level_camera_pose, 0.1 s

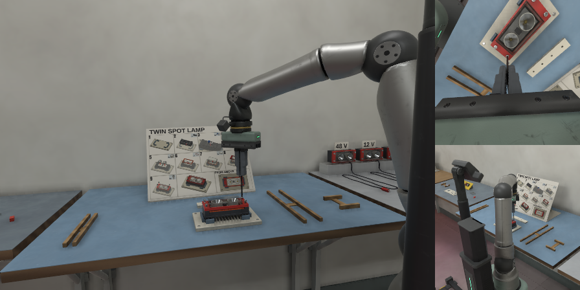R 68 175 738, 0 100 0, -83 0 55, 4. Base. Camera 318, 0 13 99, 100 3 0
R517544435500600500417500555004 B500500500

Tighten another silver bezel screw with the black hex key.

R517541435500600500417500555000
